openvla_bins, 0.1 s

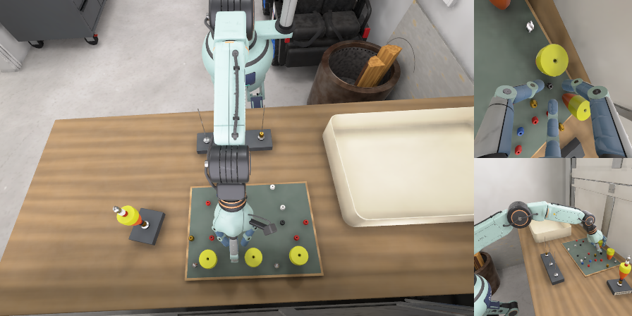R -4 220 586, 4 83 55, -87 30 -39, 34, tips 0 -25 147, 22 13 147, -22 12 147. Base. Camera 689, -4 -46 -89

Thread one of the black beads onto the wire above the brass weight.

128 132 130 128 129 128 61 128 128 128 128 128 128 128 128 128 128 128 128
